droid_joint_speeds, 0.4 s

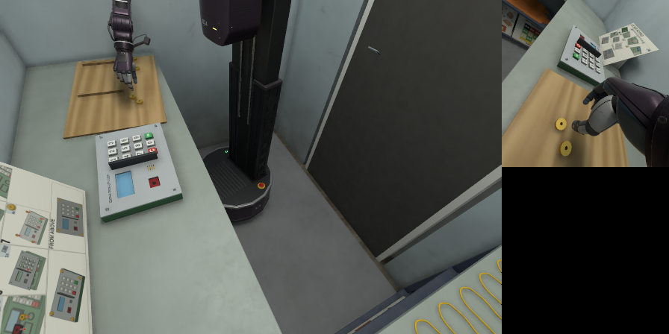R joints 76 68 -105 126 58 -35 17, 392 -151 954, 1 0 -100, 61 80 1, 22, tips 13 16 104, 12 63 105, 5 36 62, -8 34 56, -18 33 50. Torso joints 755. Base. Camera 619 767 1501, -45 -45 -77, -76 64 7

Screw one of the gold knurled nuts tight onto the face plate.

[0.00, 0.05, -0.01, 0.01, 0.03, 0.02, -0.06, 0.72, 0.000, 0.000, 0.000, 0.000, 0.000, 0.000, 0.000, 0.000, 0.000, 0.000, 0.000, 0.000, 0.000, 0.000, 0.000, 0.000, 0.000, 0.000, 0.000]
